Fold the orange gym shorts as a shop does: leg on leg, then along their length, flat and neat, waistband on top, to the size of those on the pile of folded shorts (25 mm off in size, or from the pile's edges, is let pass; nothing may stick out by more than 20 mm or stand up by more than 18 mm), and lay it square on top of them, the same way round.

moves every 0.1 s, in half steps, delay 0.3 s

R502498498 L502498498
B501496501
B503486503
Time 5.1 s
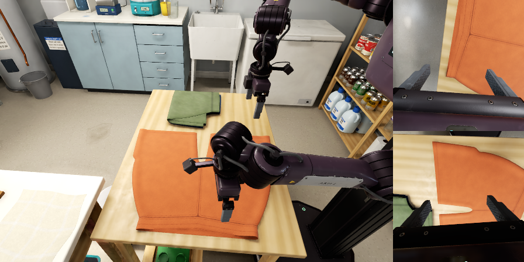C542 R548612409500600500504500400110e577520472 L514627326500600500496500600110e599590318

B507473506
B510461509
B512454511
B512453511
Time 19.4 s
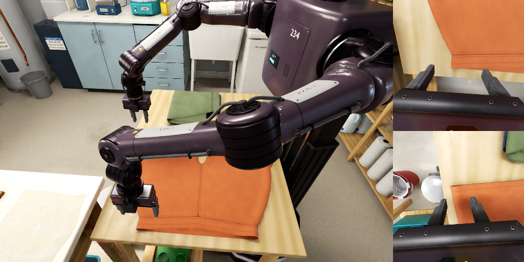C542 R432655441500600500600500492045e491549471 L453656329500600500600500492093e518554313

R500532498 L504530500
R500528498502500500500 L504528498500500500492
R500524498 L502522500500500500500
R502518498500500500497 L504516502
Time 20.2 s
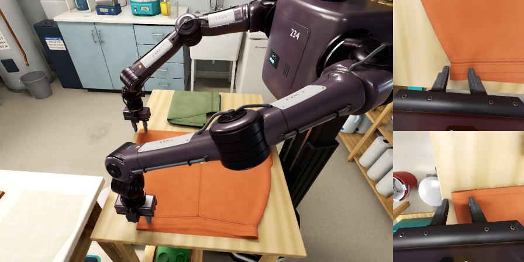C542 R430670440501600500600499492038e491560462 L452670329500600500600500492036e517563319

hold
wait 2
R504502502 L504502502
R504504502 L504504502
R504504500 L506504500
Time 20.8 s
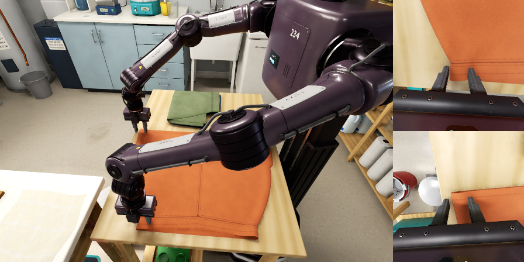C542 R430670440501600500600499492035e491560462 L452670329500600500600500492036e517563320

R504504500 L506502500
R506504500
R506504502 L504500500
hold
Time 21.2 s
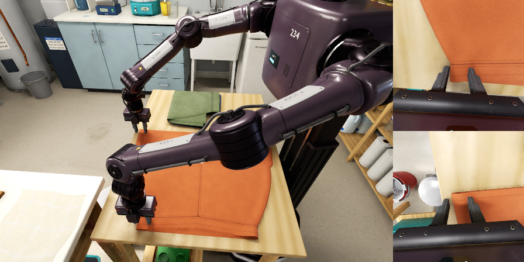C542 R430671440500600500600500492035e492561461 L452671330500600500600500492036e517564320

L504500500
L504500500
R506504500 L506502500
hold
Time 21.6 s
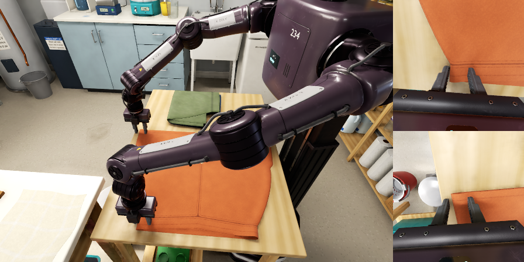C542 R430672440500600500600500492035e492562460 L452672330500600500600500492036e517564321

hold
L504500500
hold
R506502502
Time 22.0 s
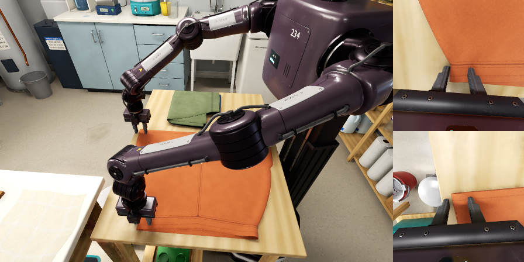C542 R430672440501600500600499492035e492563460 L452672330500600500600500492036e517565321

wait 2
R508502500500500500496 L504500500500500500493
L506500500
R510502500500500502492 L508500500500500500490
L510500498
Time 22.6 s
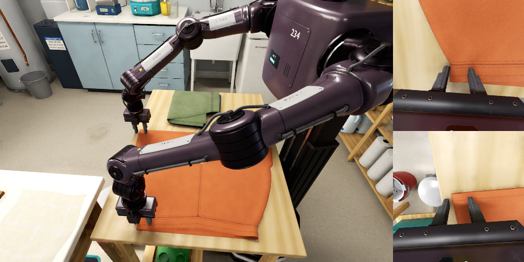C542 R430672440501600500600499492035e492563460 L452672330500600500600500492036e517565321

R510502502500500500493 L510500498500500502490
L506502500500500502494
R508502502500500500492 L506502500500500500490
R510504502 L508502500500500500495
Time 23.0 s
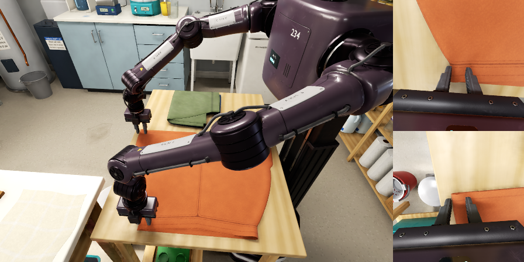C542 R431672440500600500600500492027e492562461 L453672330501600500600499492027e517565320

R508504502500500500496 L508502498500500500497
R510504502 L508502498
R508504502502500500496 L510502498500500500493
R510504502 L510504498498500500493
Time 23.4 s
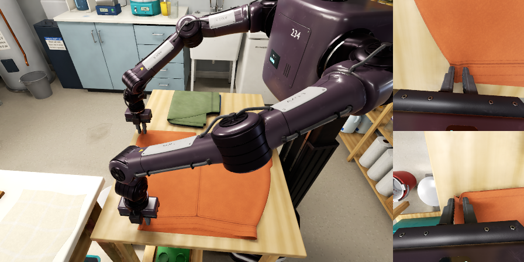C542 R431672439500600500600500492016e492562462 L454672330500600500600500492015e518564319

R510504502500500500497 L508504498498500500497
L510502500
R508502502 L510502500
R510502502 L510504498
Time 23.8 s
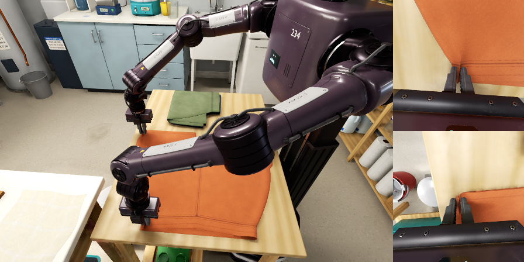C542 R433672439500600500600500492004e492561463 L454672329500600500600500492007e518564318

hold
hold
hold
hold
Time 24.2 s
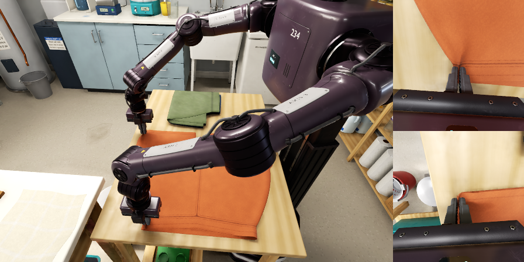C542 R433672439500600500600500492004e492561464 L455672330500600500600500492003e519564316

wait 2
R510492502 L508498498
R512480502 L510494498500498498500
R510468502502500500495 L510490498
R512462500 L510486500
R512458500 L510482500
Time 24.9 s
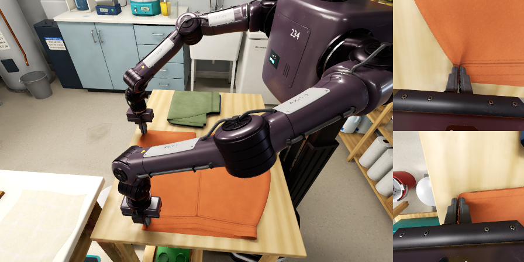C542 R434671439501600500600499493003e492560465 L456672329500600500600500492003e519563316

R514454500 L510482498
R520452500500500500500 L510482498
R522452498 L512480500
R524450498 L514480498
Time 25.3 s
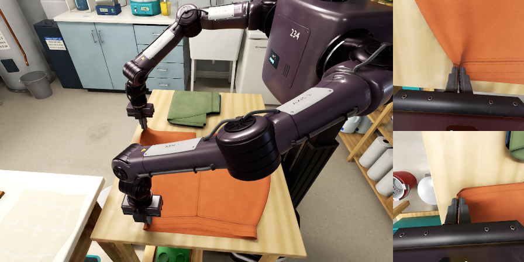C542 R436663439500600501600500493002e491554470 L457669329500600500600500493003e520562313

R528448498 L514480498
R532446498 L514480498
R536448499e508466520 L516480500
R538448499 L518480498
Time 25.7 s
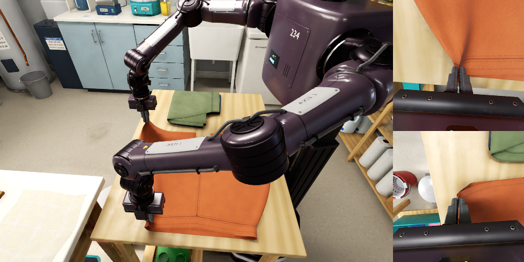C542 R440652439500600500600500493002e493547477 L459665329501600500600499493003e521559310

R542450499 L516478498
R544452497 L516478498
R546454497 L518480500
R548456497 L518482498
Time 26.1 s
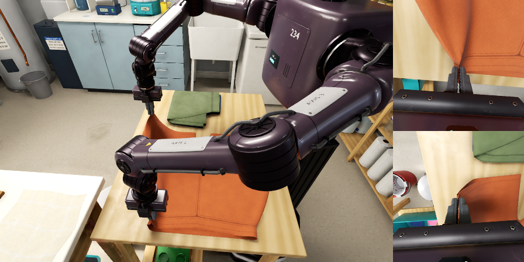C542 R448641438500600500600500493002e495539485 L462661329500600500600500493003e523556305

R550460497 L518480498
R550464497 L518480498
R550466497 L516482500
R548470497e512484514 L516484498
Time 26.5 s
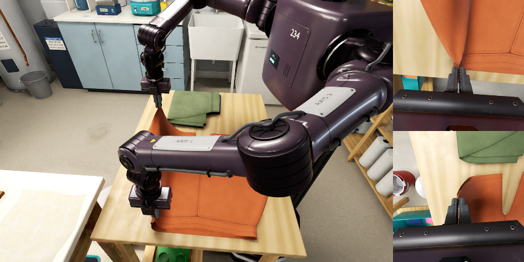C542 R458631438500600500600500493002e499535492 L465657329500600500600500493003e525554302

R546474499e512474510 L516484498
R544476497e510472506 L516484498
R542478497e508480504 L514486500
R540484499e508490508 L514488500
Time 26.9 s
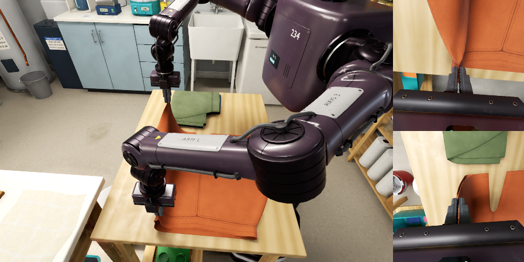C542 R468624437500600500600500493002e503531497 L468653328500600500600500493003e528552298

R536488499 L514488498
R530488498 L512490500
R524490498 L508492500
R516494498 L506494498
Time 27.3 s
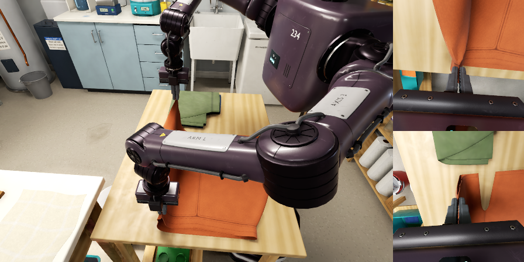C542 R477620436500600501600500492002e505527499 L471650328500600500600500493003e530550296

hold
L502498500
hold
hold
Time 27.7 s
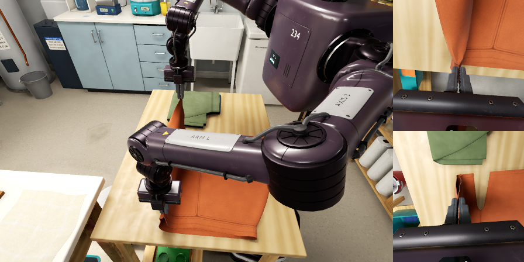C542 R481619436500600501600500493002e506526500 L472649328501600500600499493003e531550295

R502498502
hold
hold
hold
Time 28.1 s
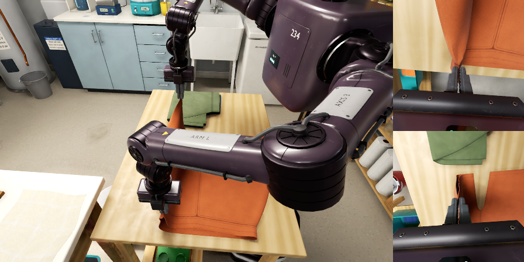C542 R481619436500600501600500493002e506526500 L472649328501600500600499493003e531550294

hold
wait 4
B499500500
B492502500
B479506500
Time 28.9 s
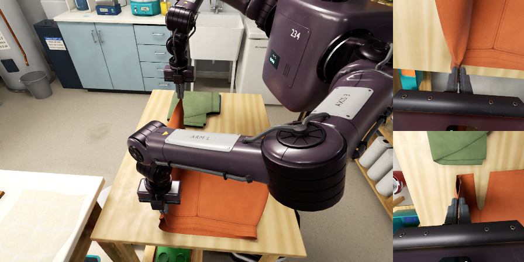C542 R480619436500600501600500493002e507526501 L472649328501600500600499493003e531550294

B465509500
B454512500
B446514500
B443514500
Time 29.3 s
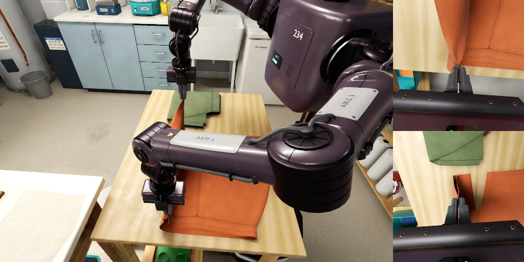C542 R483619436501600501600499493002e511526500 L475650328501600500600499493003e535550294

B444514500
B449513499
B458511499
B469508500
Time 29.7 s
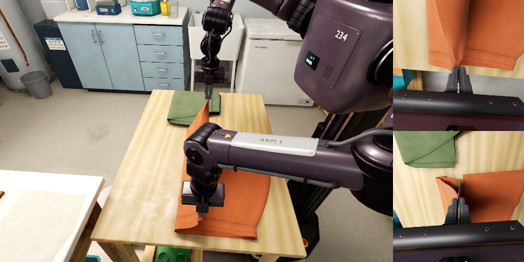C542 R512618434500600501600500493002e534526499 L504648326500600500600500493003e559549292

B482504500
hold
hold
hold
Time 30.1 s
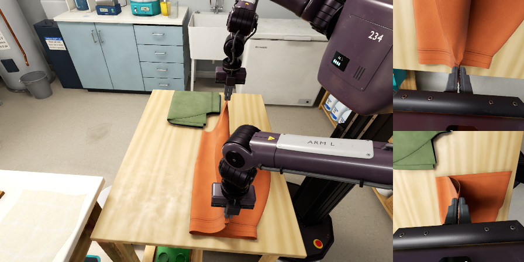C542 R530618432500600501600500492002e554526497 L521649324500600500600500493003e578550291

hold
hold
hold
hold
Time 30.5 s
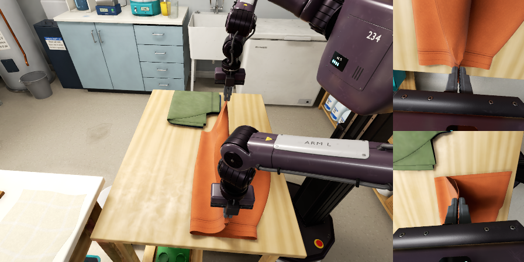C542 R528619433501600501600499492002e555526497 L520650325501600500600499493003e579550292

hold
hold
hold
hold
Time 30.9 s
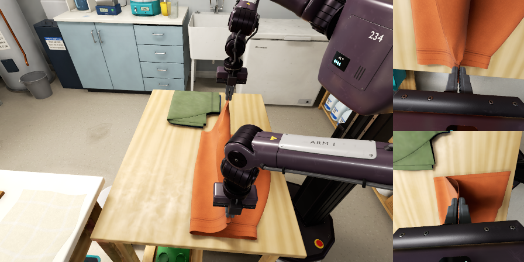C542 R530618433500600501600500492002e556526497 L521649325500600500600500493003e580550291

hold
hold
hold
hold
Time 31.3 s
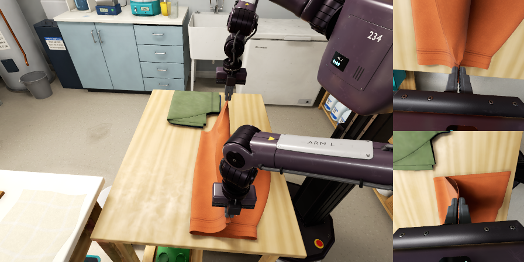C542 R529619433500600501600500492002e556526497 L521649325501600500600499493003e580550291

hold
hold
hold
hold
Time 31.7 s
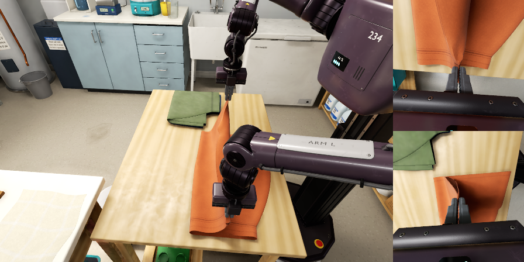C542 R529619433500600501600500492002e556526497 L521649325501600500600499493003e580550291

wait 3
R510500500 L504500500
R518502498498500502500 L508500500500502502500
R524504498 L510502498
R528506498 L512502498
R530508498 L514502500
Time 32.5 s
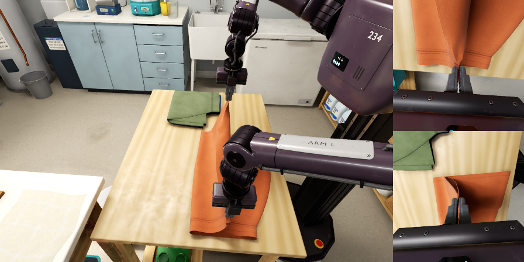C542 R530619433500600500600500492002e556526497 L521649325500600500600500493003e580550291

R532510498 L514504500
R534512496 L514506498
R538514496 L514506498
R540516496 L514506498
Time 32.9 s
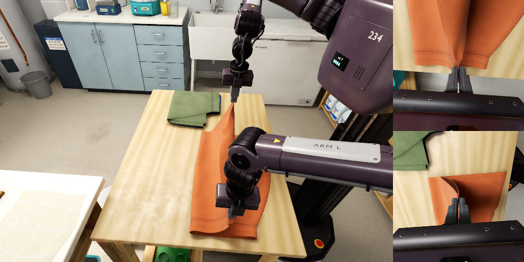C542 R535620432500600500600500492002e556528499 L523650325500600500600500492003e581550290

R540518498 L516506500
R540520498 L518508500
R542524497e492504492 L516508498
R542528497 L516510498
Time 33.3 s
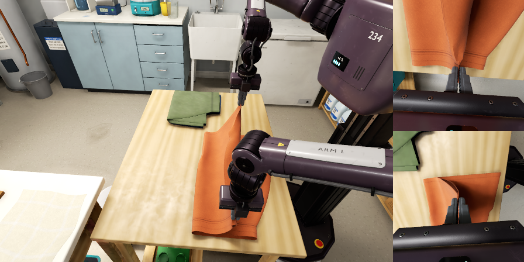C542 R544624431500600500600500492002e556530499 L526652324500600500600500492003e583551288

R540528496 L516510498
R540530496 L518510498
R540534496 L518512498
R540536498 L516512500
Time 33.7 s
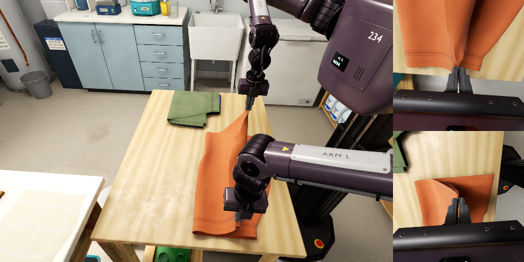C542 R553630431500600500600500492002e555531498 L529654324500600500600500492003e584552287

R538538498 L516512500
R536540498 L516514498
R534540498 L514514498
R530540496 L514512500
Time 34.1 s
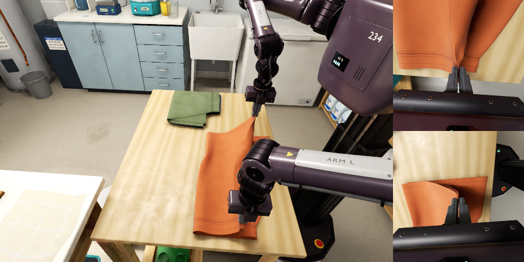C542 R561638430500600500600500492002e552536496 L533657324500600500600500492003e586553286

R528540498 L514512500
R526542498e496546494 L514514500
R524542498e500550496 L512514500
R522540500e498536492 L510512500
